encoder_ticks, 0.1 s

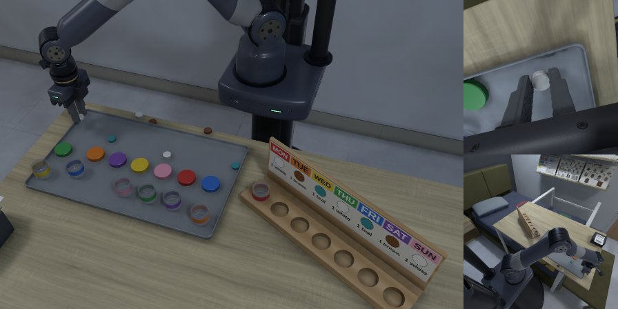R joints 51 52 69 0 58 -141, 405 -417 44, 1 0 -100, -100 0 -1, 21. Torso joints 505. Base. Camera 1118 302 871, -63 -24 -74, -34 94 -1
2623,2639,2838,2053,2709,447,21,505,0,0,2048

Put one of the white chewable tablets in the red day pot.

2623,2624,2835,2053,2728,448,18,505,0,0,2048
